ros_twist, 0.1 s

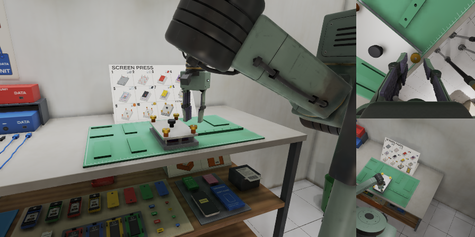R 531 197 110, 0 0 -100, -75 -66 0, 34. Base. Camera -40 462 284, 90 -33 -28, -34 -94 1

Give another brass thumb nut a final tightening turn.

twist: {linear: {x: 0.000, y: -0.001, z: -0.020}, angular: {x: 0.00, y: 0.00, z: 0.00}}
gripper: {position: 0.034}
cmd_vel: {linear: {x: 0.000, y: 0.000}, angular: {z: 0.00}}
